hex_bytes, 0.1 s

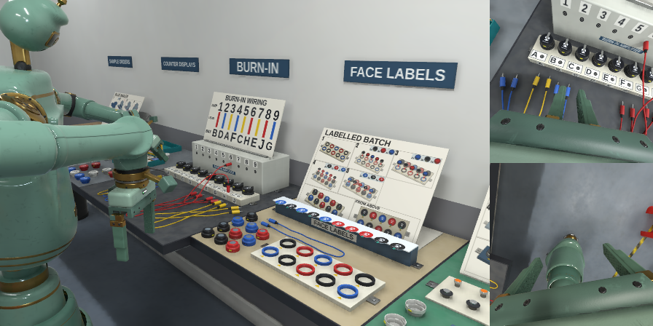R -221 371 731, -1 100 0, -20 0 -98, 110. L -327 412 1520, 42 78 45, 73 0 -68, 21. Base. Camera 528, 0 28 96, 100 1 0

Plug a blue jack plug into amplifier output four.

8008008008008008000007A18028DB7FD8757F8D01800800800
